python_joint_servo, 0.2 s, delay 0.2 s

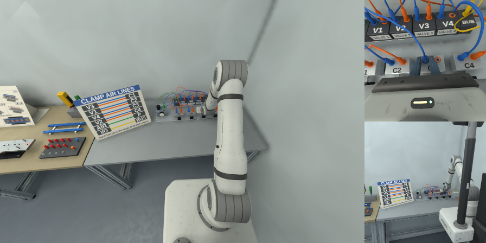R joints 5 47 110 -15 -23 8, 716 -35 61, 71 4 -70, 6 -100 1, 22. Torso joints 528. Base. Camera 2 147 755, 65 -3 -76, -4 -100 0
arm.servo_j([0.088, 0.821, 1.917, -0.264, -0.401, 0.135])
arm.gripper.move(0.022)
torso.move(0.528)
base.move(0.000, 0.000, 0.000)

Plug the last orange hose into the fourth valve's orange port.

arm.servo_j([0.075, 0.682, 1.975, -0.249, -0.186, 0.204])
arm.gripper.move(0.029)
